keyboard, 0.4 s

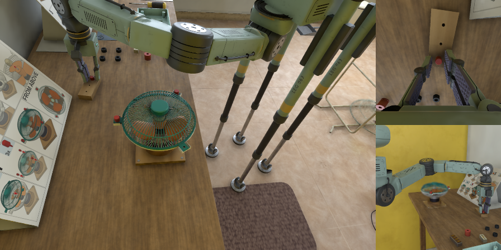R -286 534 638, 0 100 0, -100 0 -6, 25. Base. Camera 575, 8 77 63, 99 -10 0

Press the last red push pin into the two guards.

> x25
